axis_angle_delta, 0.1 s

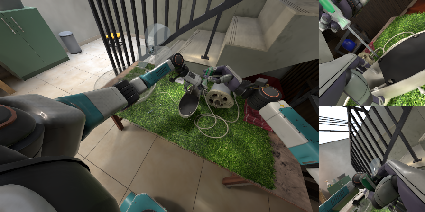R 629 90 271, -34 92 -18, 88 38 28, 9, tips 17 33 121, 22 60 122, 5 55 120, -12 55 118, -27 56 107. L 697 130 94, 20 -15 -97, -14 97 -18, 70, tips 15 -7 122, 21 -96 121, 4 -89 123, -13 -87 119, -28 -88 105. Camera 174 41 544, 53 35 -77, 55 -84 0

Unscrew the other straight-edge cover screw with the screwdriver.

right position: -0.2 0.0 -0.6; rotation: -0.21 -0.01 0.98 13.8; gripper: 0.0; thumb: -0.1 2.9 -1.4; index: -0.1 -1.3 -0.4; middle: 0.0 -0.7 -0.3; ring: 0.0 -0.3 -0.1; little: 0.0 0.0 0.0
left position: 0.0 0.0 -0.1; rotation: -0.98 0.16 -0.10 0.2; gripper: 5.6; thumb: 0.2 -1.4 -0.1; index: 0.0 0.5 0.1; middle: 0.0 0.7 0.0; ring: 0.1 0.1 0.0; little: 0.0 0.0 0.0
